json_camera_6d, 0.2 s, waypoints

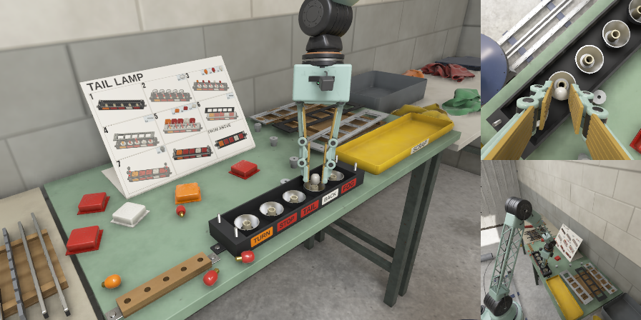R 177 27 770, -1 97 22, -97 -6 23, 29. Base. Camera 444, -5 -88 -46
{"arm": {"position": [0.177, 0.027, 0.770], "rotation": [-0.237, 0.215, -0.947, -0.972, -0.062, 0.229], "gripper": 0.029}, "base": [0.000, 0.000, 0.000]}

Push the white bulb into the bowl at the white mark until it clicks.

{"arm": {"position": [0.176, 0.030, 0.763], "rotation": [-0.237, 0.342, -0.909, -0.971, -0.059, 0.231], "gripper": 0.029}, "base": [0.000, 0.000, 0.000]}
